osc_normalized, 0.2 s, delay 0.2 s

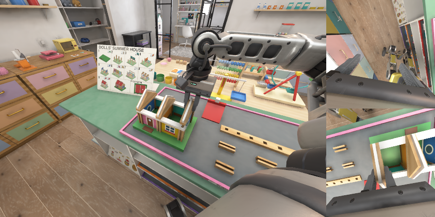R 356 -261 167, 0 0 -100, 80 59 0, 21. L 243 323 318, 0 0 -100, 0 -100 0, 110. Base. Head -25 42. Camera 116 -35 437, 67 -32 -67, -42 -91 0

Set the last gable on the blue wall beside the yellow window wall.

[0.000, -0.002, -0.050, 0.000, 0.000, 0.000, 1.00, 0.000, 0.000, 0.000, 0.000, 0.000, 0.000, -1.00, 0.000, 0.000, 0.000, 0.000, 0.000]
